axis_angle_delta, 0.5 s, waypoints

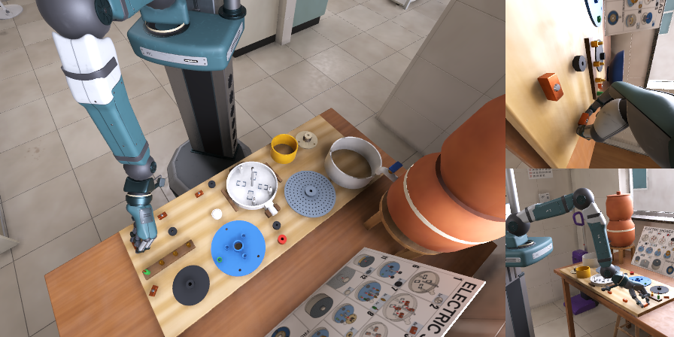R 640 64 32, 50 -43 -75, 65 76 0, 12, tips 15 27 125, 15 64 126, 7 43 74. Base. Camera 732 419 748, -51 -10 -86, -23 97 2

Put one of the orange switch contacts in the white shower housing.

position: -1.4 1.8 3.7; rotation: 0.09 0.19 0.98 1.9; gripper: 0.0; thumb: 0.2 2.1 -0.6; index: 0.3 -2.0 -0.7; middle: 0.0 0.0 -0.6
base: 0.0 0.0 0.0
